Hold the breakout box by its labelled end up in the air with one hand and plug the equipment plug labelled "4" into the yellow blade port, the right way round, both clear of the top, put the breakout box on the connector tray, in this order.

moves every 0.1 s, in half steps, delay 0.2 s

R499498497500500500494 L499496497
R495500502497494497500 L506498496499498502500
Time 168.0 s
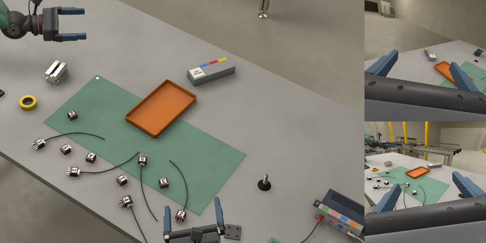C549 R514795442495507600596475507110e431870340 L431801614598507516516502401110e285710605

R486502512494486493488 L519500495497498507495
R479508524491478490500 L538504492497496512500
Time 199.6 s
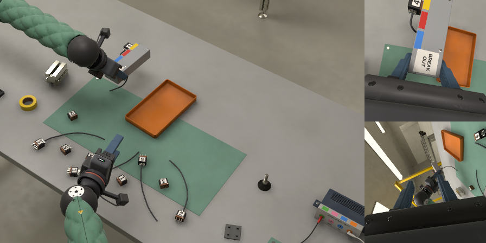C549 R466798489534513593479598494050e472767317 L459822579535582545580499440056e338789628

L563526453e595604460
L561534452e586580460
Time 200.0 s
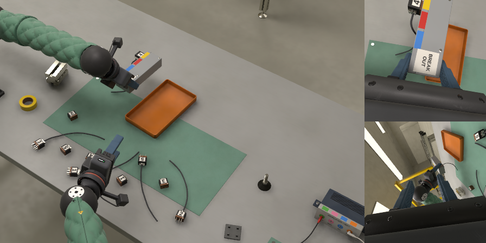C549 R466798489534513593479598494050e472767317 L469826571535582545580499440056e353811621

R497496497 L545548460
L540544467
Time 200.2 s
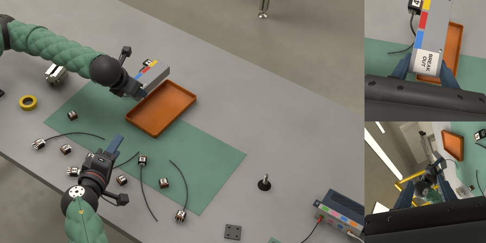C549 R467798489534513593479598494050e472767317 L475830567535582546580499440056e361818617

L529536473
L521524481
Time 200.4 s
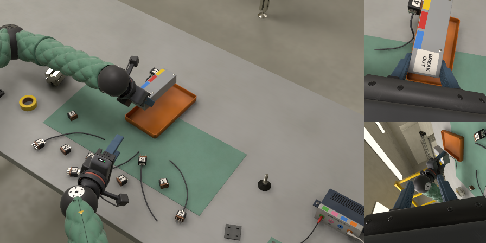C549 R467798489534513593479598494050e472767317 L481836563535582546580499440056e366824614

L509510489
hold
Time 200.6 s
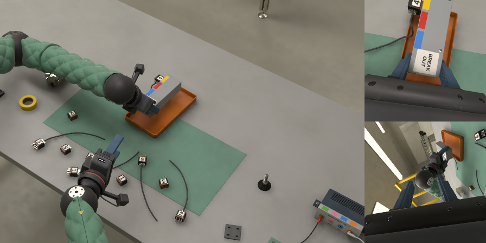C549 R467798489534513593479598494050e472767317 L484840560535582546580499440056e370828611

hold
hold
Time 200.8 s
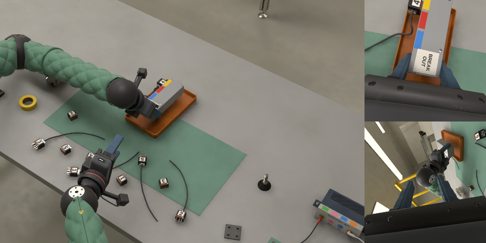C549 R467798489534513593479598494050e472767317 L486842559535582546580499440056e371829610

hold
Le507488503
L499494497e509466515
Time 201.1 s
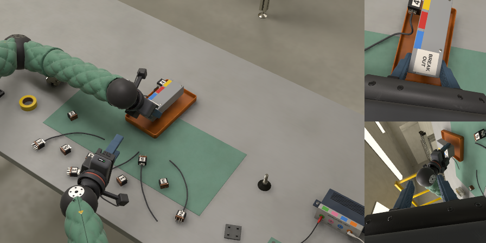C549 R466798489534513593479598494050e472767317 L486842559535582545580499440056e371829610

Le511452520
Le511450520
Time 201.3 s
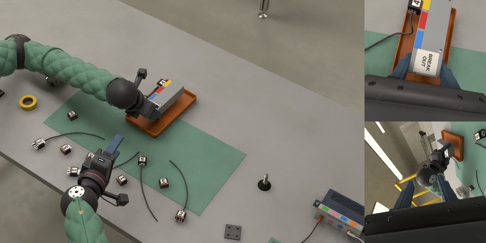C549 R467798489534513593479598494050e472767317 L486842559535582545580499440056e371828610

Le509452519
Le511454515
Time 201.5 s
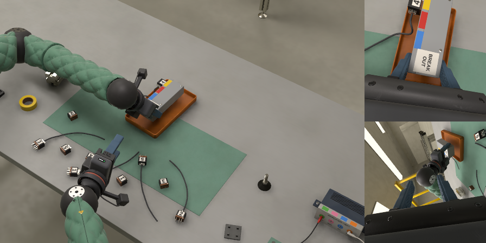C549 R467798489534513593479598494050e472767317 L486842559535582546580499440056e372823613

Le512458514
Le512460512
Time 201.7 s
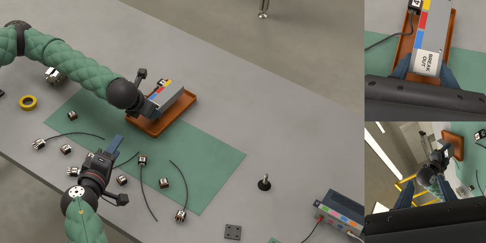C549 R466798489534513593479598494050e472767317 L486842559535582546580499440056e372817615

Le513460510
hold
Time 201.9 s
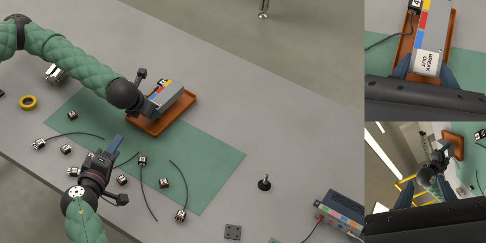C549 R466798489534513593479598494050e472767317 L486842559535582546580499440056e373812617

hold
hold
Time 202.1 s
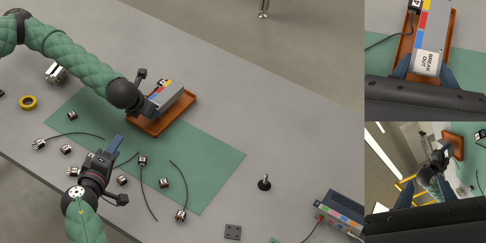C549 R467798489534513593479598494050e472767317 L486842559535582546580499440056e373807618

L498496499
hold
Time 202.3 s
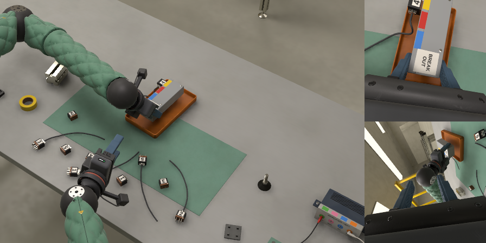C549 R466798489534513593479598494050e472767317 L486842559535582545580499440056e373806618

hold
L501506498
L503520497
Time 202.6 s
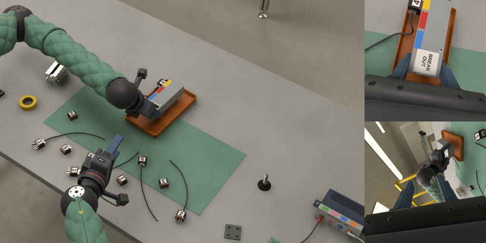C549 R466798489534513593479598494050e472767317 L486842559535582545580499440056e373806619

L504528495500500500500
L502528496
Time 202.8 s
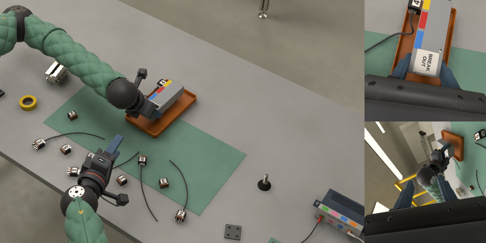C549 R466798489534513593479598494050e472767317 L486843559535582545580499440056e373807618

L499520497
L497514497500500500517
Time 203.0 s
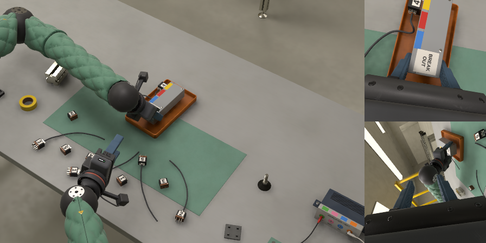C549 R467798489534513593479598494050e472767317 L487847559535582545580499440056e373808618

hold
hold
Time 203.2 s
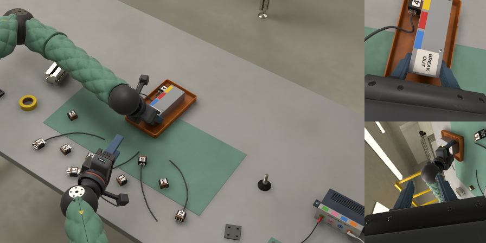C549 R467798489534513593479598494050e472767317 L487849559535582545580499440056e373809618

hold
hold
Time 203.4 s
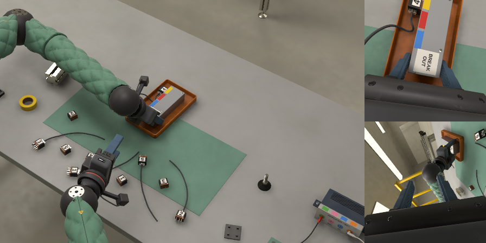C549 R466798489534513593479598494050e472767317 L487850559535582545580499440071e373809618

hold
L498476499
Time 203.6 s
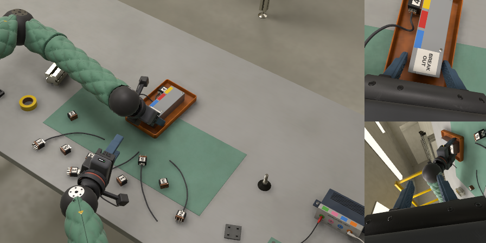C549 R466798489534513593479598494050e472767317 L487850559535582545580499440073e373809618

L497450497
L493418491
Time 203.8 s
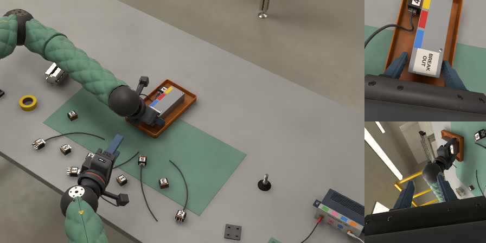C549 R467798489534513593479598494050e472767317 L487850559535582545580499440073e373809618

L485396483
L480394474
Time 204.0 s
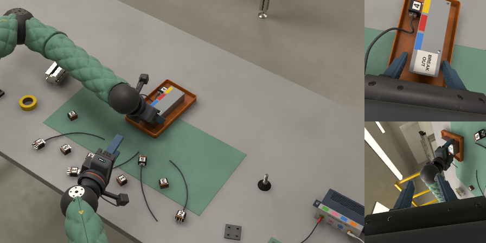C549 R467798489534513593479598494050e472767317 L486846559535582545580499440073e374808618

L476402470
L480430474
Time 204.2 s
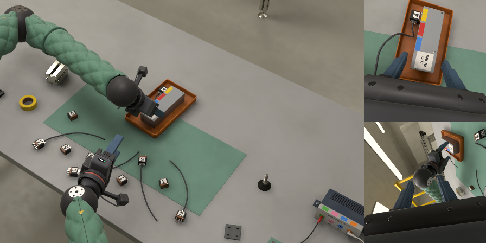C549 R467798489534513593479598494050e472767317 L486839558535582545580499440073e375805618

L486452481
L491476490
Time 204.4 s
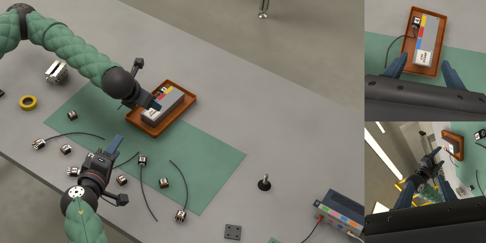C549 R466798489534513593479598494050e472767317 L483826554535582545580499440073e377803618

L495488496
hold
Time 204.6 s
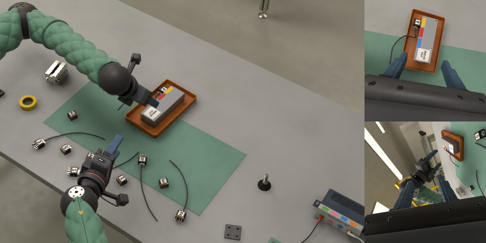C549 R466798489534513593479598494050e472767317 L482821552535582545580499440073e379802618

hold
hold
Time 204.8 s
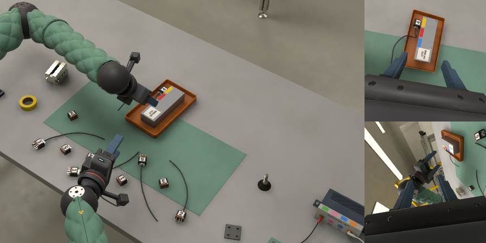C549 R467798489534513593479598494050e472767317 L481820552535582545580499440073e379802618

hold
hold
L500498496
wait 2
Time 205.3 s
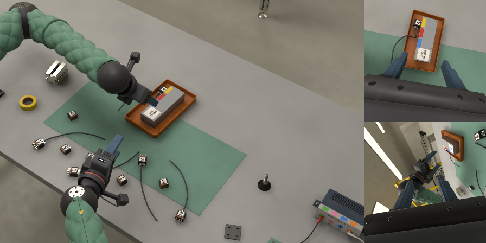C549 R467798489534513593479598494050e472767317 L481820552535582545580499440073e379802618

hold
hold
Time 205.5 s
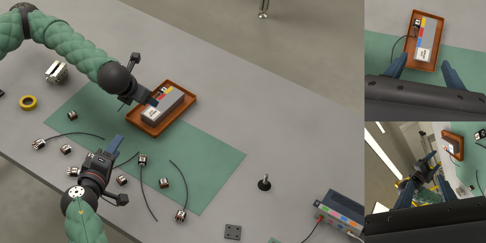C549 R466798489534513593479598494050e472767317 L481820552535582545580499440073e380803618

hold
hold
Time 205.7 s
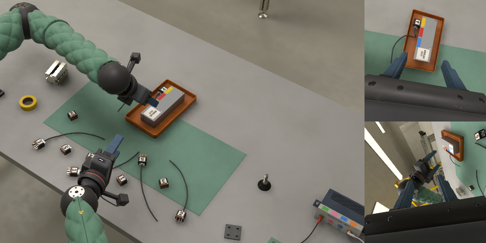C549 R467798489534513593479598494050e472767317 L482820552535582545580499440073e380802618

hold
hold
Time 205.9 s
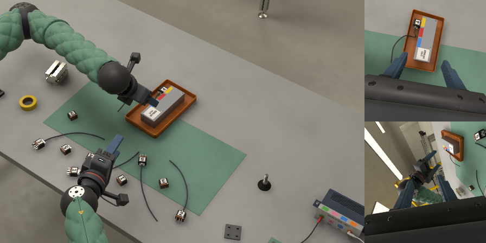C549 R466798489534513593479598494050e472767317 L481820552535582545580499440073e380802618

hold
hold
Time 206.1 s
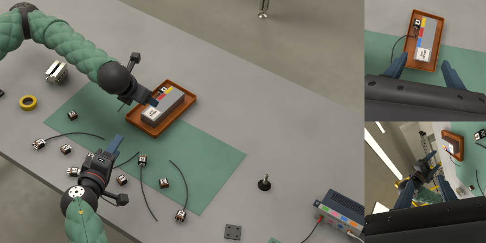C549 R466798489534513593479598494050e472767317 L481820552535582545580499440073e380802618

hold
hold
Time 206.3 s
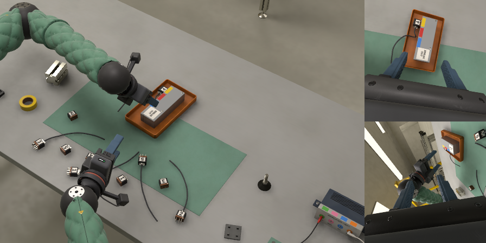C549 R466798489534513593479598494050e472767317 L481820552535582545580499440073e380802618

done
